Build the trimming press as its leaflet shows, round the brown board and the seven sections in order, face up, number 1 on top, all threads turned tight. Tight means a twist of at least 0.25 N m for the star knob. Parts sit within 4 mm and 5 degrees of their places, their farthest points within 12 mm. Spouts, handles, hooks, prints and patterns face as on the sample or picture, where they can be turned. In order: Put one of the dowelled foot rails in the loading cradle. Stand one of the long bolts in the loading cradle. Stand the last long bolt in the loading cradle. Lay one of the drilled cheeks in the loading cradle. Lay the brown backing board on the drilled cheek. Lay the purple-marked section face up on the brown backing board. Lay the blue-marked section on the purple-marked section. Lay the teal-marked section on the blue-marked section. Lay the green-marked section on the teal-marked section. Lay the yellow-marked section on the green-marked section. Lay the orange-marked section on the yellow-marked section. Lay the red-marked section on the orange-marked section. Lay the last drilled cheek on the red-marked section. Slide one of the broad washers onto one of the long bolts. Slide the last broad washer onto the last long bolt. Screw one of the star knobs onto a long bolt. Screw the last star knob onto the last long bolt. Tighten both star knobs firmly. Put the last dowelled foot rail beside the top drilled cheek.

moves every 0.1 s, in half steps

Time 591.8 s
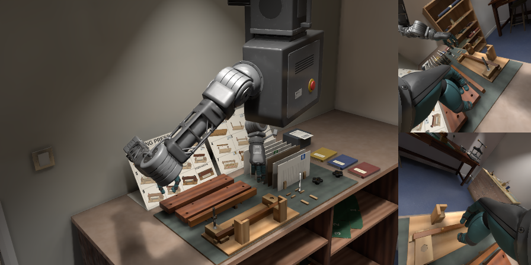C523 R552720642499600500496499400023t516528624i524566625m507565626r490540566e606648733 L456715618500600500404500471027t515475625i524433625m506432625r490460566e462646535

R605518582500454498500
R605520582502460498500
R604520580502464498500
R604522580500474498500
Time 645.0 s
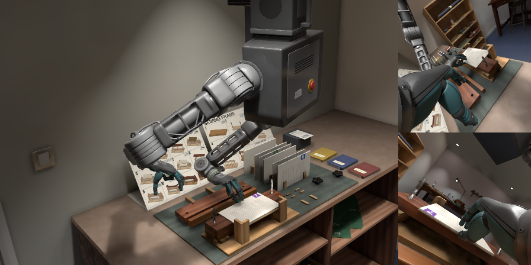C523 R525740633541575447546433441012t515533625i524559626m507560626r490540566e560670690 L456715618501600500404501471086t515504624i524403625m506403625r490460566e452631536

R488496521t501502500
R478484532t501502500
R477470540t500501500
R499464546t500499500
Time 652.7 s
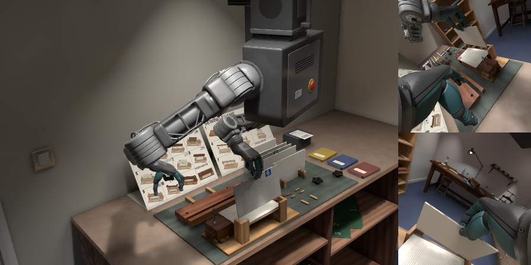C523 R541701610518597485558477422000t515540624i524554626m506553625r490543556e572670702 L456715618501600500404501471086t515504624i524403625m506403625r490460566e452631536

R494526499494500495500
R496526504494500499500
R495532511490502503500
R499544524484502502500
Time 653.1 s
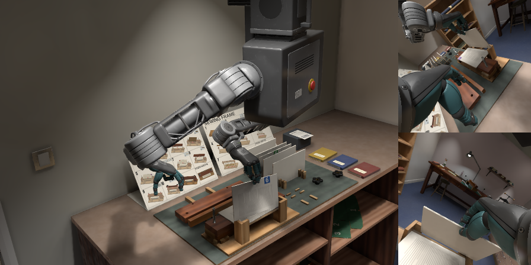C523 R540707611518596478557472423000t516539624i524553626m506553625r490543556e574671702 L456715618501600500404501471086t515504624i524403625m506403625r490460566e452631536

R492550537478502496500t502516494i497490496m500493497
R476546548472502485500
R462542552472500481500
R460542552478500483500
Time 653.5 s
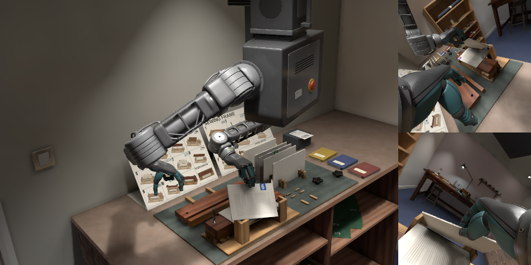C523 R536716620527588461553452430000t515539624i523552625m506553625r490543556e578670704 L456715618501600500404501471086t515504624i524403625m506403625r490460566e452631536

R463548546485500488500i499492497
R467556543491500491500
R472562537491500493500
R476566532491500493500t502519493i499494498
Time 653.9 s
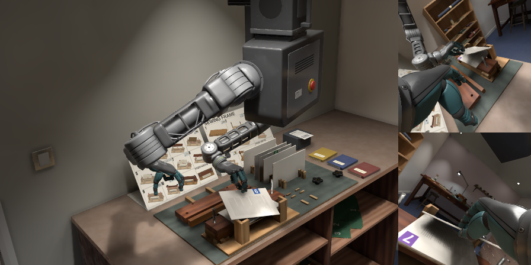C523 R530725627533582454550443434002t515536625i523551625m506554625r490543556e573671701 L456715618501600500404501471086t515504624i524403625m506403625r490460566e452631536

R483564524493500493500
R488558517497500494500t503522492i499497498
R493548511498500496500
R496532504t501515494i498495497m500493496
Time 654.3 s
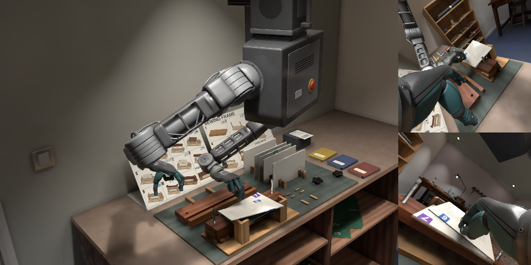C523 R527738631537578449547437438000t516544623i524552625m506550624r490543556e567671695 L456715618501600500404501471086t515504624i524403625m506403625r490460566e452631536

R498516502500500500500i498493497
hold
Rm499495498
hold
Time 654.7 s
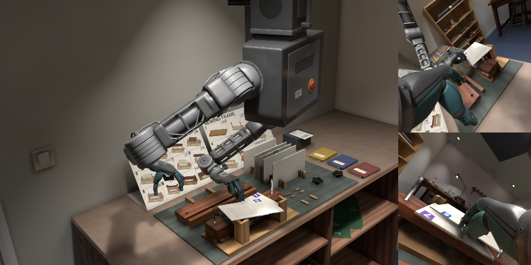C523 R527739631537578449547437438000t515544623i524551624m506550624r490543556e566671694 L456715618501600500404501471086t515504624i524403625m506403625r490460566e452631536

hold
hold
R487496494492514501500t501510496i498495498m500497498r500500501
R473492491482528502500t500499499i500503500m500505500r500499504
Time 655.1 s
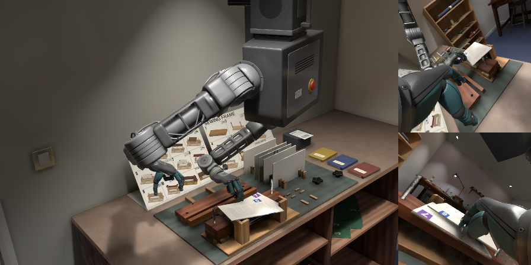C523 R525738630533576444543435437000t515544623i523552625m506551624r490543556e566672693 L456715618501600500404501471086t515504624i524403625m506403625r490460566e452631536

R465492488478534501500t499488501i501511501m500513501r500500507
R464494484482532502500t499484501i501514501m500515501r500498508
R465498476488520503500r500498506
R469500472494510501500t500493501m500504501
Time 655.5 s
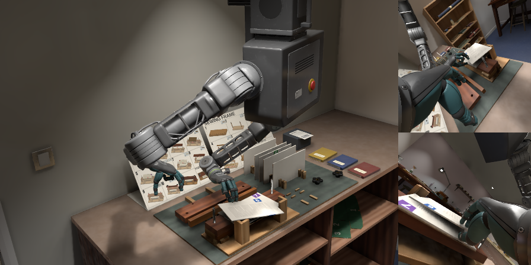C523 R518737626521569431533428438021t514529624i524565625m506566625r490540565e568673691 L456715618501600500404501471086t515504624i524403625m506403625r490460566e452631536

R475502469t501498501i500501500
R489502473
R506502481
R519500488
